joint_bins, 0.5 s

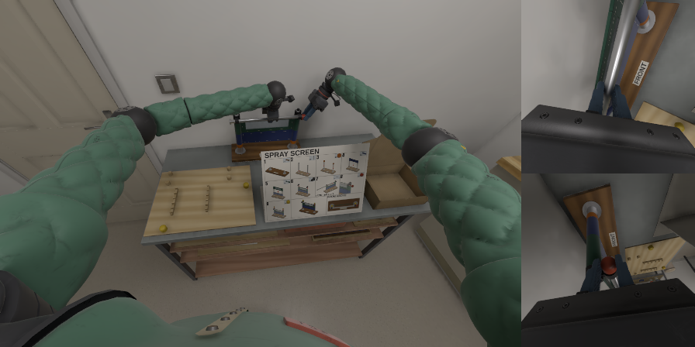R joints 74 18 -70 46 -82 84 99, 1033 -89 1055, -13 49 -86, -97 -25 0, 26. L joints 75 26 -83 82 48 -78 163, 988 84 1056, 49 11 -87, -84 -22 -50, 16. Torso joints 842. Base. Head 8 48. Camera 149 11 1599, 65 9 -75, 14 -99 0

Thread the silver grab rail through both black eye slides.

128 128 128 128 128 128 128 0 128 125 128 125 127 127 128 1 128 128 128 128 128 128
